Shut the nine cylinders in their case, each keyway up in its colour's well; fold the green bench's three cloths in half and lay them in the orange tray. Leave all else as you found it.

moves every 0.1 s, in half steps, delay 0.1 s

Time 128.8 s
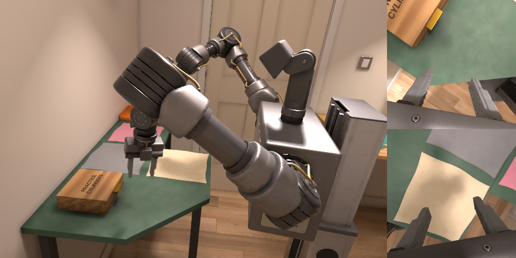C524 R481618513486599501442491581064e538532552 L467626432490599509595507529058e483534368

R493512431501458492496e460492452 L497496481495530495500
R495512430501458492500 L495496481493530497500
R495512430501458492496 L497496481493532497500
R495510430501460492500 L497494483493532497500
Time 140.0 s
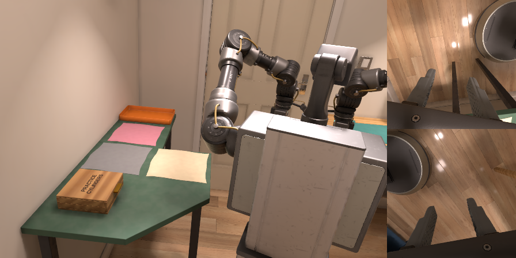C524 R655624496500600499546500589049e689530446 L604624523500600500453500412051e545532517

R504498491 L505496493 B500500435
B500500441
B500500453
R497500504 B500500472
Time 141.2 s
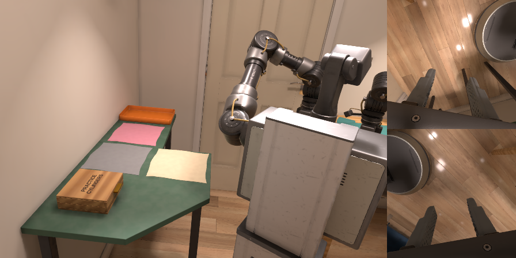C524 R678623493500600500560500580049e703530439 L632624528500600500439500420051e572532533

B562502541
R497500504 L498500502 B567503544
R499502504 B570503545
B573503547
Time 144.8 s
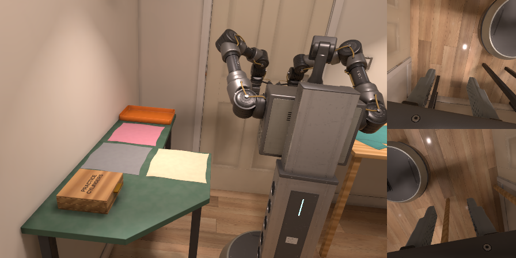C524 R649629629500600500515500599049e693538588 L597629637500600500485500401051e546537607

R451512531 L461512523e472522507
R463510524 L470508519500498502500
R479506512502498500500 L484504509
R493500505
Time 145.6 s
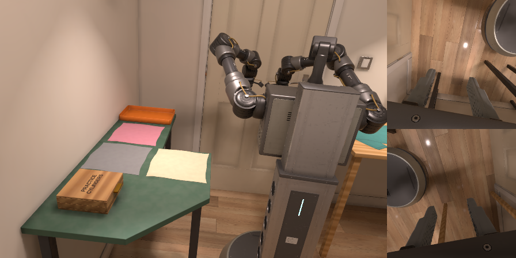C524 R637632636500600500512500599049e680543591 L588632643500600500487499401051e540541608

R500500500 B505500507
B511500515
B517500524
R497502504 L497502504 B523501531
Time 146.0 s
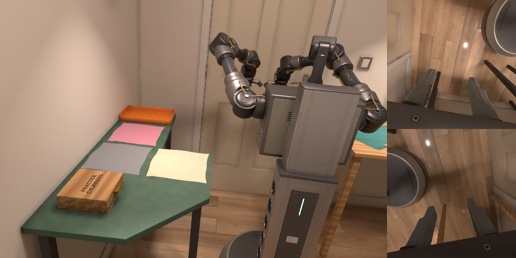C524 R635632638500600500510500599049e678543594 L585632643499600500489500401051e538541608

B528501539
B533501545
L498500500 B538501551
B542502560
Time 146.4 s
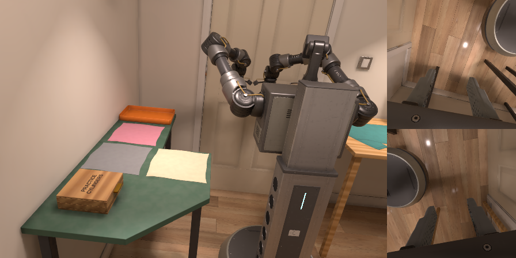C524 R620632650500600500499500600049e669543610 L570632649500600500500500400051e528541609

R498502502 L498502502 B546503567
B550503573
R494500499 B553504576
L498500500500498500500 B555504581
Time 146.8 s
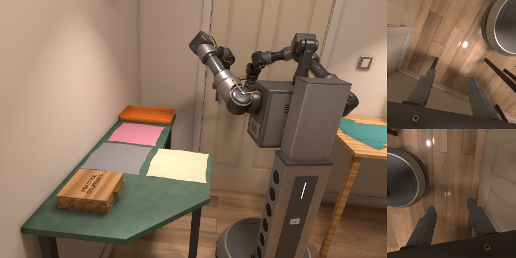C524 R594632665500600500480500598049e649543636 L545632655500600500519500402051e511541607

B557504584
B558505584
B560505588
B560505587
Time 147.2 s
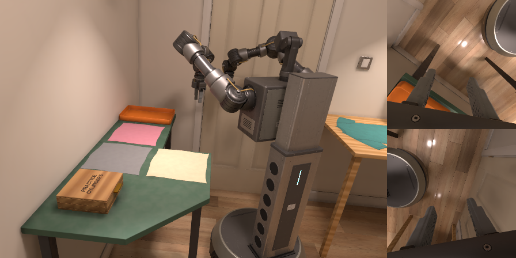C524 R558632677500600500457500590049e618543661 L513632656500600499543500410051e491541601

B558505584
B558505584
B556505581
B554504577
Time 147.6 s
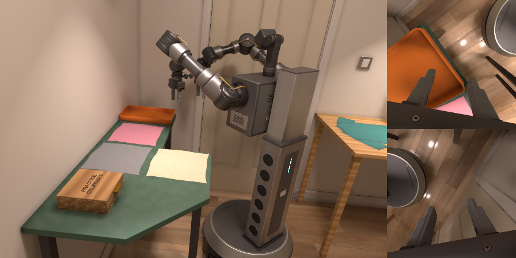C524 R513632679500600500434500575049e571543682 L475632646500600499566500425051e468541586

B552504575
B548504569
B544504565
B540503556
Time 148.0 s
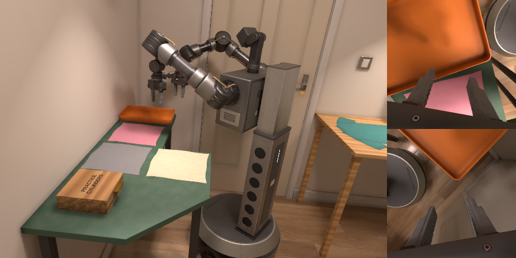C524 R483633673500600500421500561049e544543687 L452632634500600499579499439051e458541575

R502498498 B535503547
L504498503 B530502540
R504498503 B525502533
B519501523
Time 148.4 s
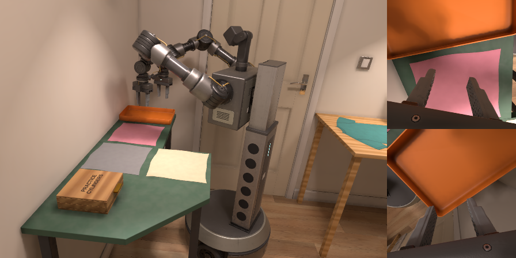C524 R459632664500600500412500547049e517543687 L435632620500600499588499453051e451541563

B514501517
R504498503 L504498503500502500500 B508501509
hold
hold
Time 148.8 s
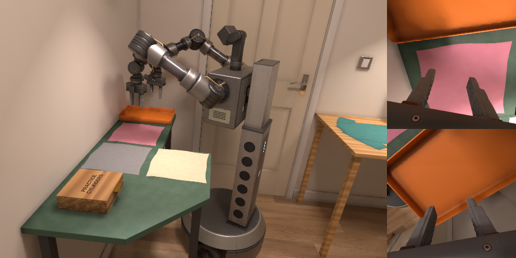C524 R451632661500600500410500543049e507543687 L429632615500600500590499457051e447541559

hold
hold
hold
hold
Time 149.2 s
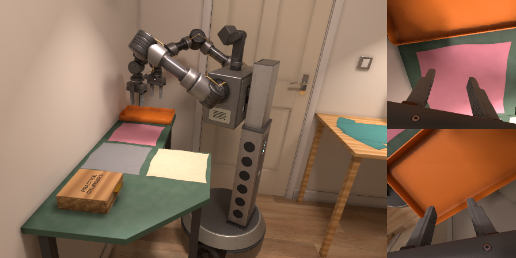C524 R451632661500600500410500543049e508543687 L429632616500600500590499457051e447541559

hold
hold
L500500500
hold
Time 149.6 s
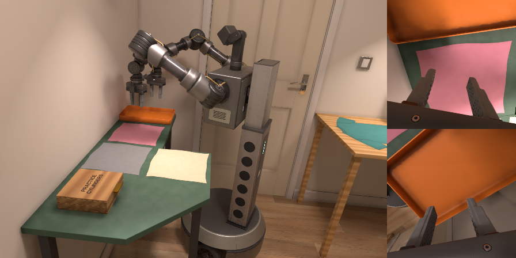C524 R451632661500600500410500543049e507543687 L429632615500600500590499457051e448541559

hold
B500500503
B500500513
B500500530
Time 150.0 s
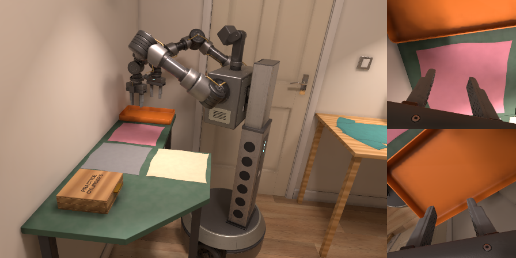C524 R451632660500600500409500542049e507543687 L429632615500600499590499457051e448541559

R499500496 L501500496 B500500548
L499500494 B500500561
L499500494 B500500568
R500498498 B500500569
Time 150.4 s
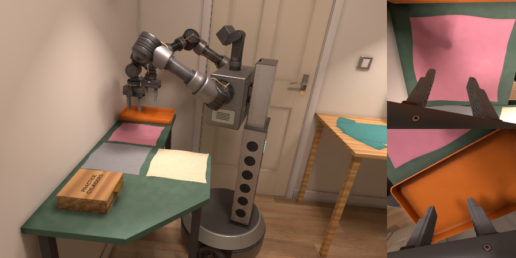C524 R444632642500600500404500529049e498543678 L429632594501600500596499470051e454541544

L502498500 B499500565
B499500555
B499500543
B499500526
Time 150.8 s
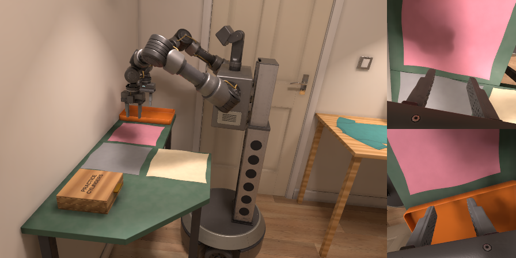C524 R440632618500600500401500511049e486543663 L434632569501600500599499488051e468541523

R499500504 L499500504
R500500508 L499500508
R501500506
hold
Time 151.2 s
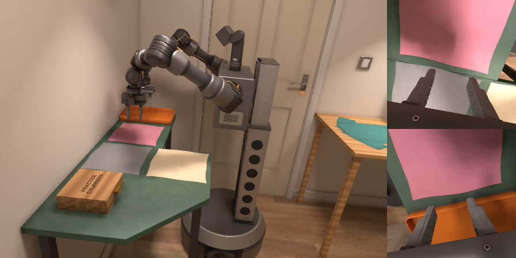C524 R440632615500600500400500509049e484543659 L435632565501600500600499491051e472541519

hold
hold
hold
hold
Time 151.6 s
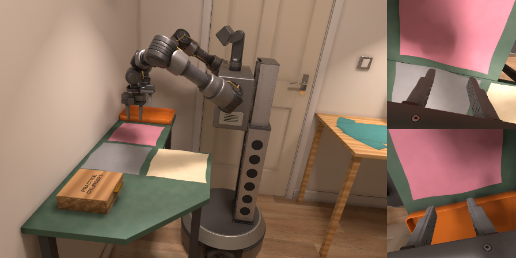C524 R440632615500600500400500509049e484543659 L435632565501600500600499491051e472541519

R498514502500500500505 L498512502500500500503
R496528501 L494528499e484526497
R494542501 L492542499e477542492
R491550502 L490550498e475546493
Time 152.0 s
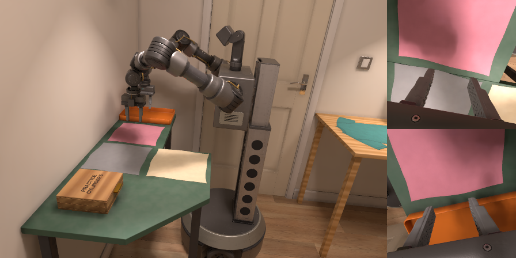C524 R439637615500600500400500509054e482546659 L435637565501600500600499491054e469546518

R491558502500502500500 L492558500
R493564503 L494564501
R495566503 L494566501
R496564501e476554508 L494564499
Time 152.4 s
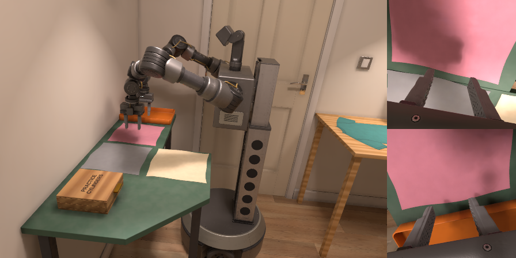C524 R438647616500600500400500510054e479552659 L433647565501600500600499491054e466552518

R498558502 L496558499
R498552500 L498552500
R500542502 L500542500
R500536500 L500534500e489536492
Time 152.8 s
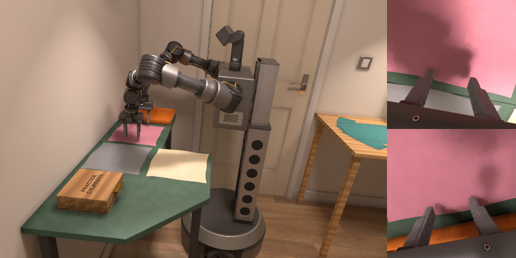C524 R437658616500600500400500510054e475561660 L432658565501600500600499491054e462559519

R500526500 L500524500e492532490
R500518500 L500520500
R500508500
hold
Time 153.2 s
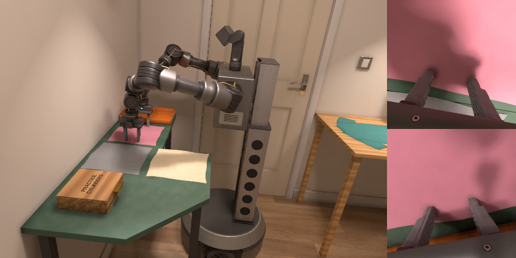C524 R437663616500600500400500510054e474565659 L432663565501600500600499491054e461565518

hold
L500502500500502500500
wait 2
R500502500
R500504500498500500494 L502502500500500500494
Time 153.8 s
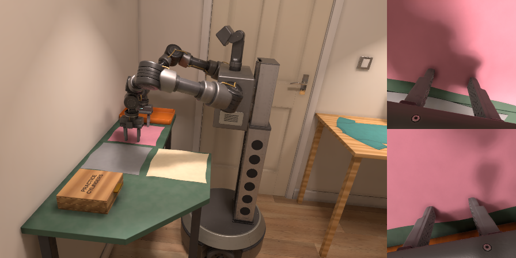C524 R437663616500600500400500510054e474565659 L432663565500600500599500490054e461565518

hold
hold
L500504500
R500504500500500500493 L500504500500500500493
